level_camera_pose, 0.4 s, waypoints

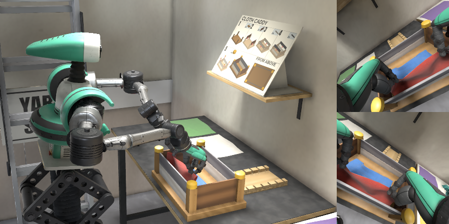R 100 713 1339, -7 99 10, 92 3 39, 0, tips 13 46 120, 22 42 123, 7 57 123, -10 43 56, -22 41 51. L 37 712 1492, 3 99 -11, -93 -2 -38, 0, tips 13 -49 118, 22 -41 122, 5 -55 122, -10 -43 56, -22 -42 51. Base. Camera 1660, 1 34 94, 100 -2 0
R525678585493599510592503539000t500500500i500500500m500500500r500500500l500500500 L509678623503599489407498462000t500500500i500500500m500500500r500500500l500500500 B500500500

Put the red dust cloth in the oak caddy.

R538690590489599507592508539000t506525486i495487493m498487494l501500500 L521690628499599487408494462000t506482490i495512493m500508496
